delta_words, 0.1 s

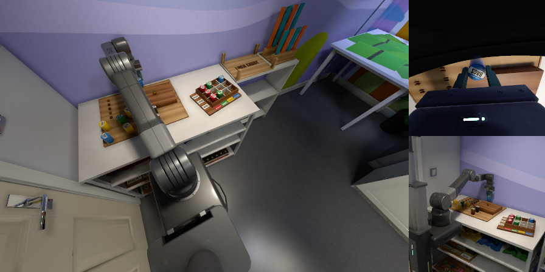R -465 621 832, -2 100 5, 93 0 38, 40. Base. Camera 720, 0 86 51, 100 0 0

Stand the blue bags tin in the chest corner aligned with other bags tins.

R right 37 up 35 near 3 cw 2 close 39 B500500500
